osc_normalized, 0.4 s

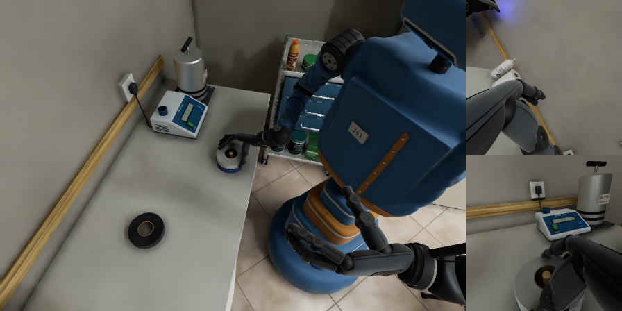R 395 -349 52, 67 0 -74, 13 -98 12, 96, tips 16 -17 119, 28 97 126, 6 116 122, -19 113 119. L 508 112 487, 1 -100 2, -99 -1 14, 96, tips 17 13 122, 29 -106 124, 6 -107 125, -18 -107 121. Camera 734 187 881, -33 -51 -79, -84 54 1

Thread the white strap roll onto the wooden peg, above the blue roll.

[0.000, 0.003, 0.019, 0.000, 0.000, 0.000, -1.00, 0.005, -0.085, -0.045, 0.015, 0.137, -0.070, 0.000, 0.053, -0.052, -0.008, 0.059, -0.045, 0.000, 0.000, 0.000, 0.000, 0.000, 0.000, -1.00, 0.000, 0.000, 0.000, 0.000, 0.000, 0.000, 0.000, 0.000, 0.000, 0.000, 0.000, 0.000]
